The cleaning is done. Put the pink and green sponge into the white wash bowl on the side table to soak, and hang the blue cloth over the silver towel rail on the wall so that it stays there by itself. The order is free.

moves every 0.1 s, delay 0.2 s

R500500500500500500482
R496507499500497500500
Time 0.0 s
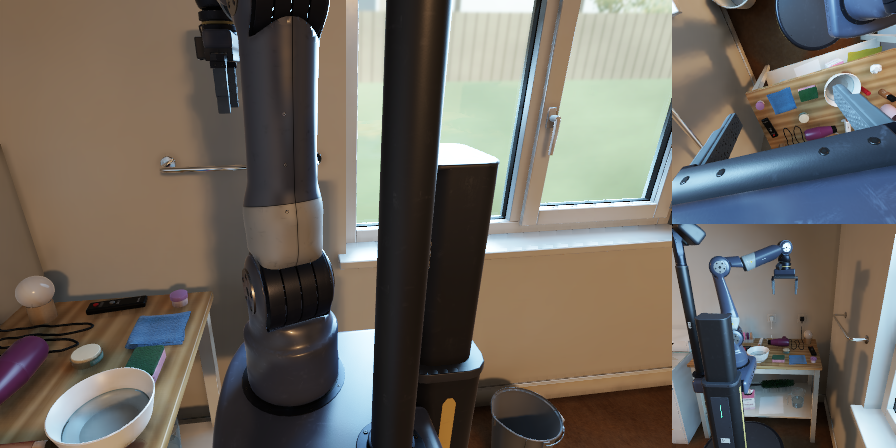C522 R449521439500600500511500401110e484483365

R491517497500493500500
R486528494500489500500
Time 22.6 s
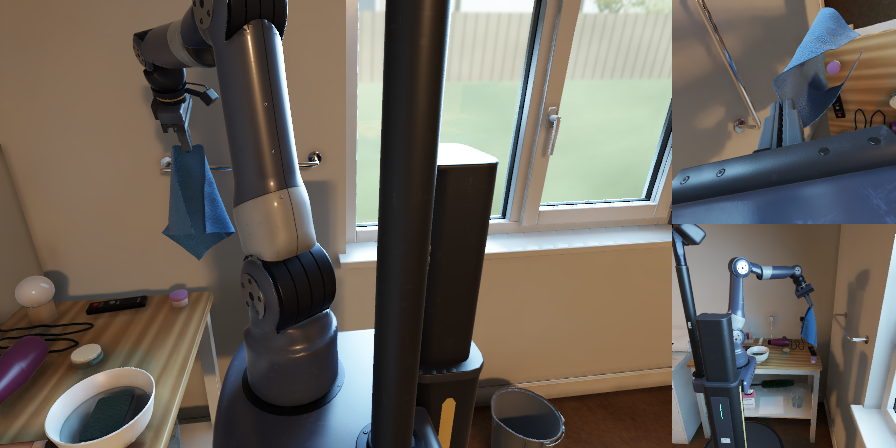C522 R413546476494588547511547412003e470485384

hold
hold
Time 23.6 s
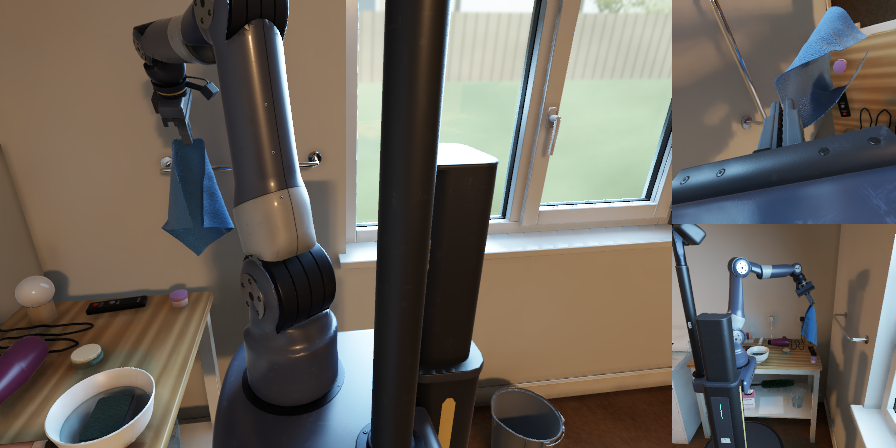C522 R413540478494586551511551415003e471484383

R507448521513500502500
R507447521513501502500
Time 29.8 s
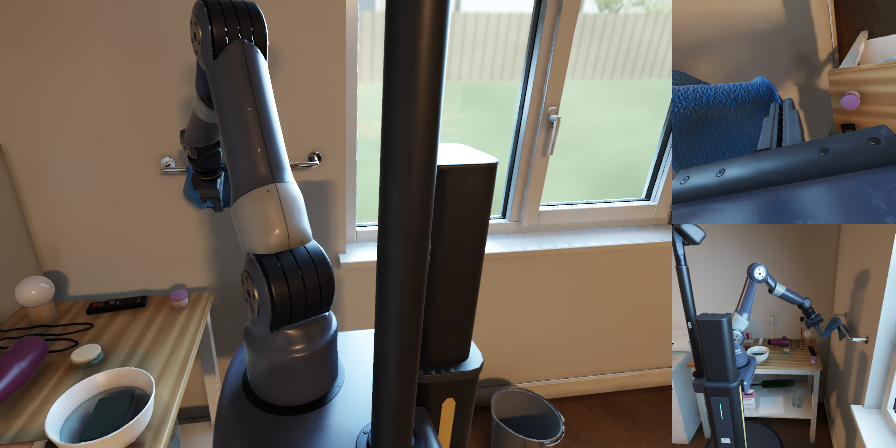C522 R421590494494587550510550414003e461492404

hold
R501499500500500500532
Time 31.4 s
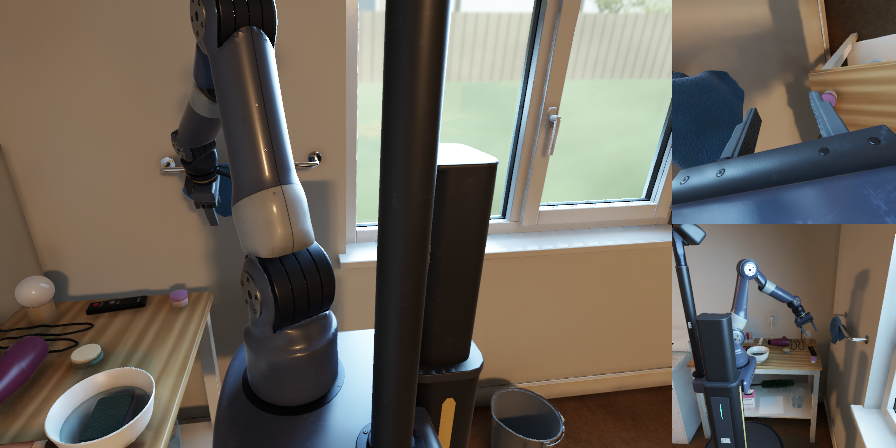C522 R423587476494586550510550414064e466486391

R501499490
R500500497
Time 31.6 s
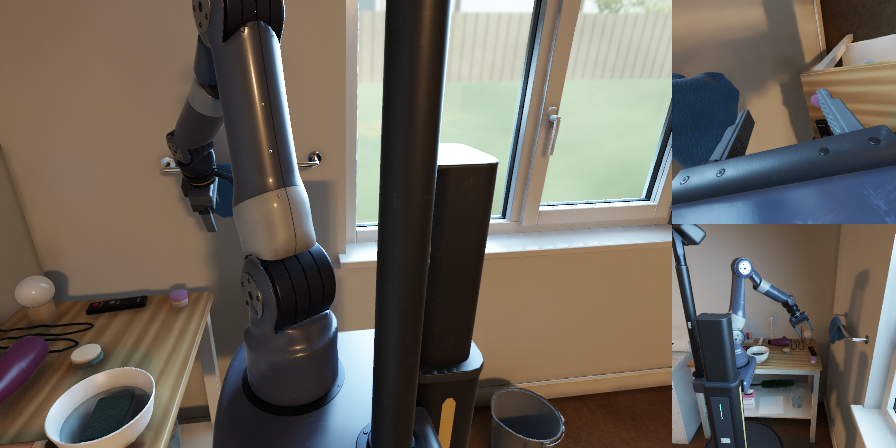C522 R424586469494586550510550414080e469485386

hold
hold
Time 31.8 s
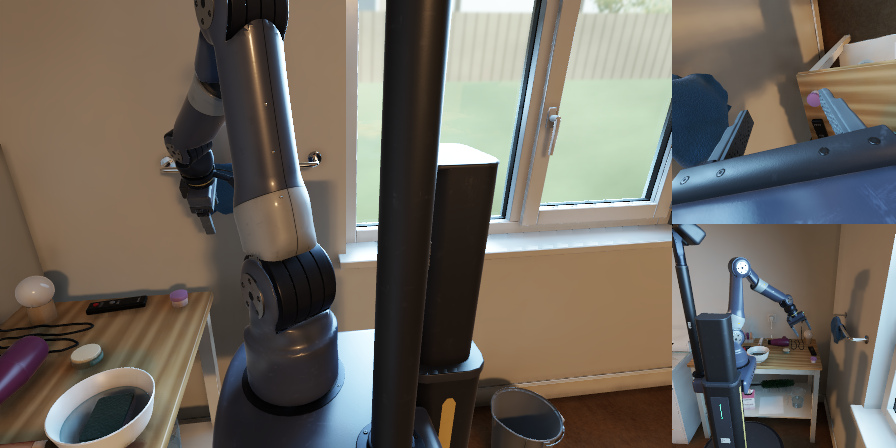C522 R425586466494586550510550414080e470485384

hold
hold
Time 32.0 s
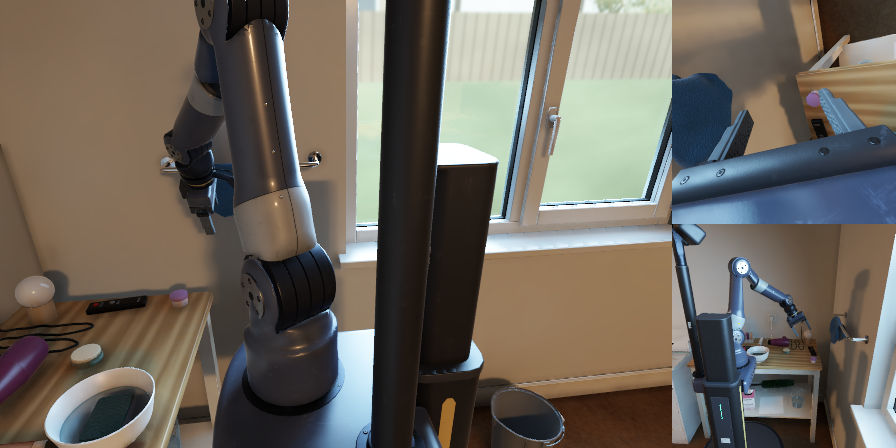C522 R425586466494587550510550414080e470485384

hold
hold
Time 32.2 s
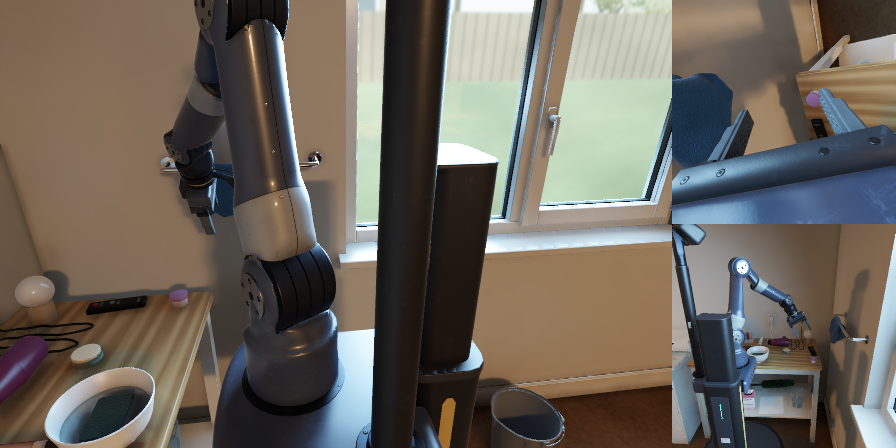C522 R425586466494587550510550414080e470485384

hold
hold
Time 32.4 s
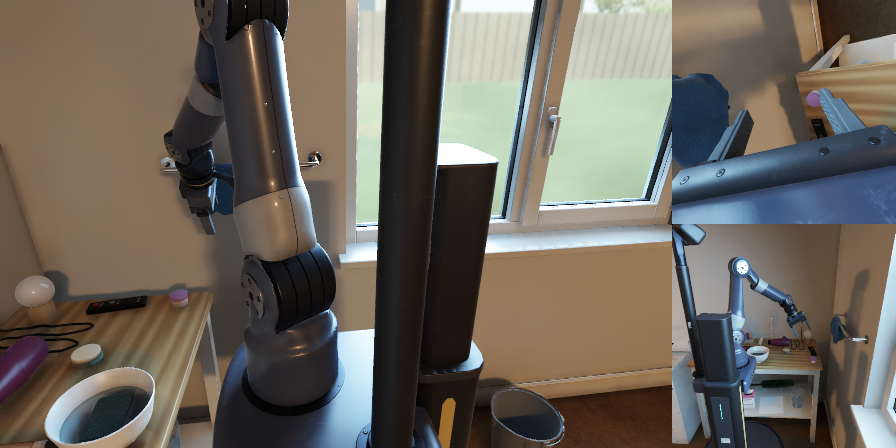C522 R425586466494587550510550414080e470485384

hold
hold
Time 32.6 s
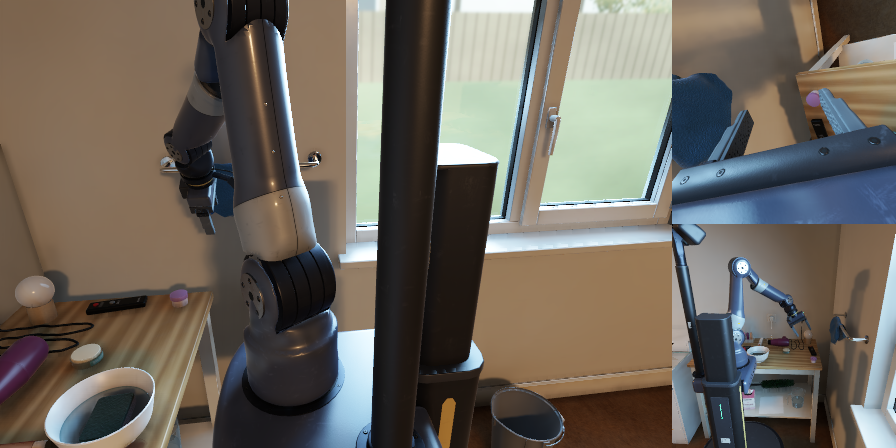C522 R425586466494587550510550414080e470485384

hold
hold
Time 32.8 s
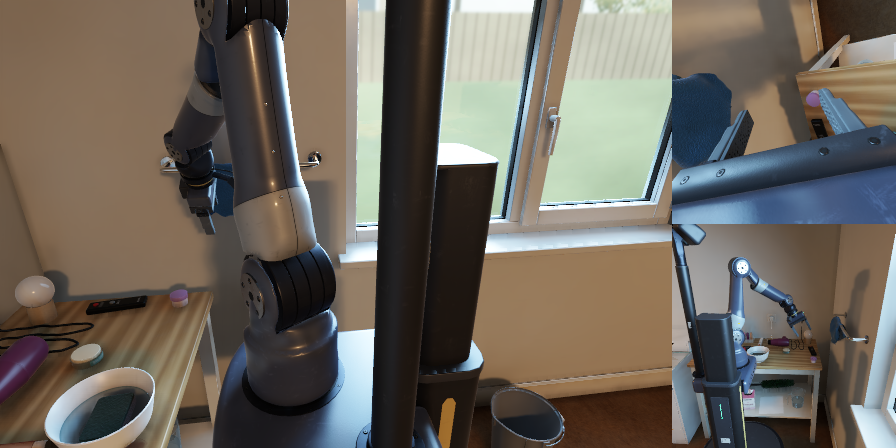C522 R425586466494587550510550414080e470485384

hold
hold
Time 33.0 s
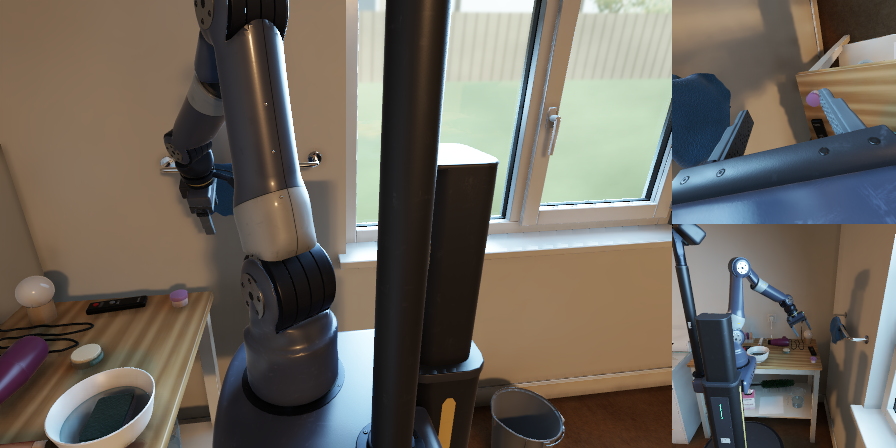C522 R425586466494587550510550414080e470485384

hold
hold
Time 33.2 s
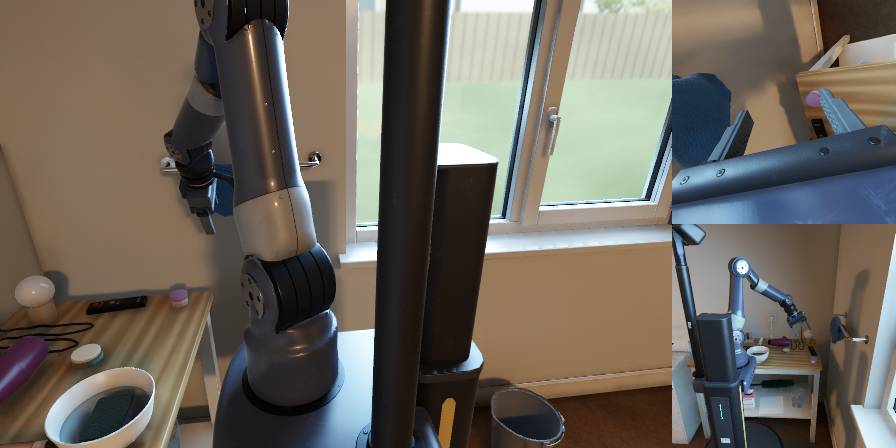C522 R425586466494587550510550414080e470485384

hold
hold
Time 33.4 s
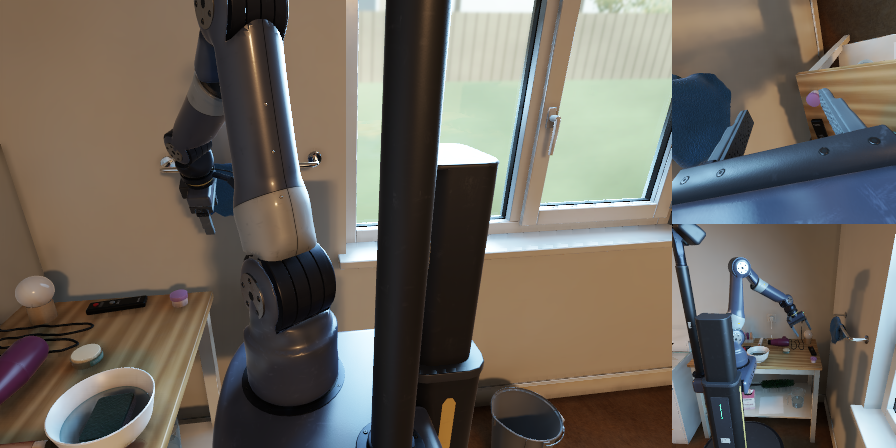C522 R425586466494587550510550414080e470485384

hold
hold
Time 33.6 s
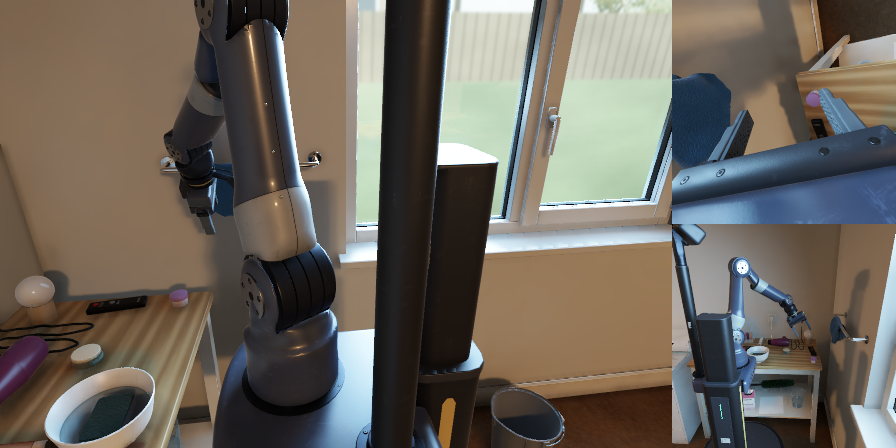C522 R425586466494587550510550414080e470485384

hold
hold
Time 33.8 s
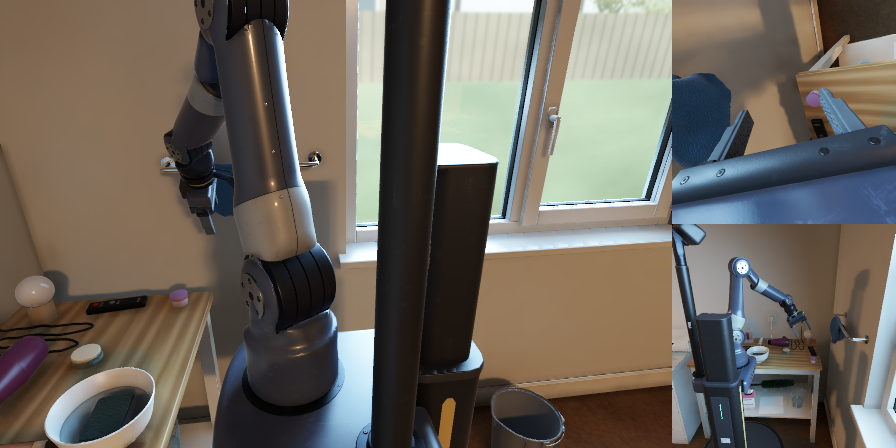C522 R425586466494587550510550414080e470485384

done
